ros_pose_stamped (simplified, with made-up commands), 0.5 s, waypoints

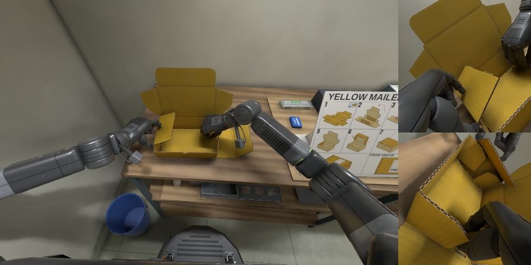R 500 -30 839, 26 3 -97, 5 100 4, 0, tips 16 40 124, 19 53 126, 5 51 124, -13 50 120, -27 52 109. L 446 179 908, 36 -26 -90, -85 30 -43, 38, tips 16 -11 125, 15 -85 125, 6 -43 74, -10 -40 66, -22 -39 59. Base. Head 2 50. Camera 75 4 1402, 62 2 -78, 3 -100 0
right_pose: {position: {x: 0.5004, y: -0.0300, z: 0.8388}, orientation: {x: 0.028, y: 0.991, z: 0.017, w: 0.130}}
right_gripper: {position: 0.0000}
right_thumb: {thumb_x: 0.0158, thumb_y: 0.0401, thumb_z: 0.1241}
right_index: {index_x: 0.0193, index_y: 0.0532, index_z: 0.1255}
right_middle: {middle_x: 0.0047, middle_y: 0.0511, middle_z: 0.1239}
right_ring: {ring_x: -0.0126, ring_y: 0.0497, ring_z: 0.1204}
right_little: {little_x: -0.0269, little_y: 0.0520, little_z: 0.1089}
left_pose: {position: {x: 0.4458, y: 0.1788, z: 0.9084}, orientation: {x: -0.551, y: 0.803, z: -0.213, w: 0.079}}
left_gripper: {position: 0.0383}
left_thumb: {thumb_x: 0.0162, thumb_y: -0.0107, thumb_z: 0.1247}
left_index: {index_x: 0.0146, index_y: -0.0846, index_z: 0.1250}
left_middle: {middle_x: 0.0062, middle_y: -0.0434, middle_z: 0.0739}
left_ring: {ring_x: -0.0096, ring_y: -0.0400, ring_z: 0.0657}
left_little: {little_x: -0.0216, little_y: -0.0394, little_z: 0.0592}
base: {forward: 0.0000, left: 0.0000, turn_left: 0.000}
head: {pan: 0.030, tilt: 0.881}

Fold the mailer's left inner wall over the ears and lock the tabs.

right_pose: {position: {x: 0.4991, y: -0.0325, z: 0.8197}, orientation: {x: 0.025, y: 0.992, z: 0.007, w: 0.122}}
right_thumb: {thumb_x: 0.0177, thumb_y: 0.0618, thumb_z: 0.1150}
right_index: {index_x: 0.0200, index_y: 0.0392, index_z: 0.1201}
right_middle: {middle_x: 0.0049, middle_y: 0.0486, middle_z: 0.1231}
right_ring: {ring_x: -0.0119, ring_y: 0.0498, ring_z: 0.1202}
left_pose: {position: {x: 0.4459, y: 0.1687, z: 0.9021}, orientation: {x: -0.484, y: 0.866, z: -0.120, w: 0.049}}
left_gripper: {position: 0.0221}
left_thumb: {thumb_x: 0.0159, thumb_y: -0.0231, thumb_z: 0.1235}
left_index: {index_x: 0.0160, index_y: -0.0699, index_z: 0.1248}
left_middle: {middle_x: 0.0062, middle_y: -0.0434, middle_z: 0.0709}
left_ring: {ring_x: -0.0096, ring_y: -0.0400, ring_z: 0.0627}
left_little: {little_x: -0.0206, little_y: -0.0394, little_z: 0.0562}
